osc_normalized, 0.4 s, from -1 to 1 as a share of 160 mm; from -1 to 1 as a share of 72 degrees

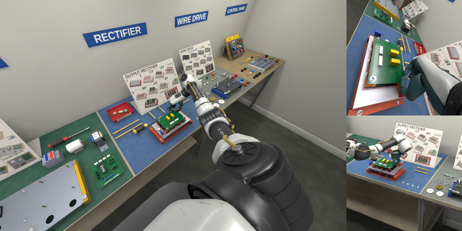R 507 -445 82, 5 8 -100, 48 87 9, 7, tips 18 31 107, 18 62 108, 7 44 74, -10 40 66, -21 40 59. Base. Head -40 48. Camera 54 -56 698, 51 -43 -74, -64 -77 0

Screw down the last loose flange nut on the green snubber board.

[-0.004, -0.001, 0.002, 0.000, 0.000, 0.000, 1.00, -0.001, 0.031, 0.000, 0.008, -0.031, 0.000, 0.000, 0.000, 0.000, 0.000, 0.000, 0.000, 0.000, 0.000, 0.000, 0.000, 0.000, 0.000, 0.000, 0.000]
